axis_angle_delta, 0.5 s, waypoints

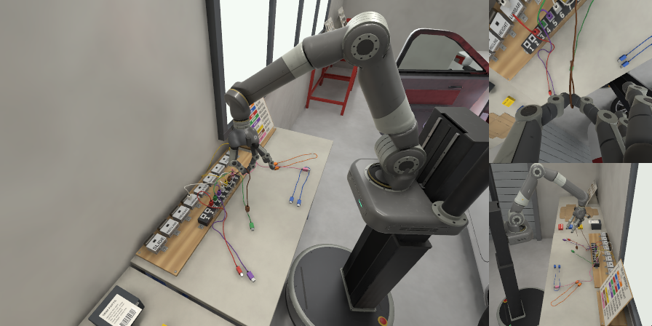R 558 -73 312, -9 20 -98, -91 -41 -1, 0, tips 0 -11 176, 30 100 174, 0 7 178, -30 100 173. Base. Camera 528 639 951, 4 -76 -65, -100 -4 -1

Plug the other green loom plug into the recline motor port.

position: 0.0 0.0 0.0; thumb: 0.0 0.5 -0.2; index: 0.0 0.0 0.0; middle: 0.0 -0.9 -0.4; ring: 0.0 0.1 0.0
base: 0.0 0.0 0.0
